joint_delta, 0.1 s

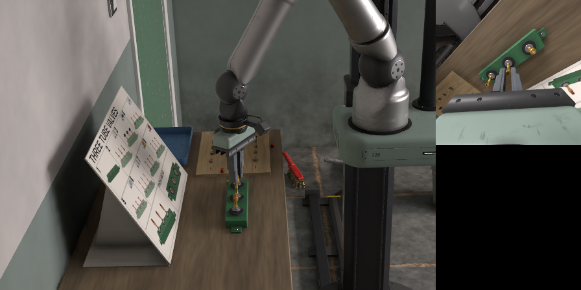R joints 52 28 -7 118 5 34 -118, 275 -375 91, -1 -1 -100, 84 -55 0, 11. Torso joints 521. Base. Camera 1824 -294 893, -90 -7 -42, -5 100 -6

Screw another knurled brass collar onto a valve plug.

R497510499503497484504489 B500500500
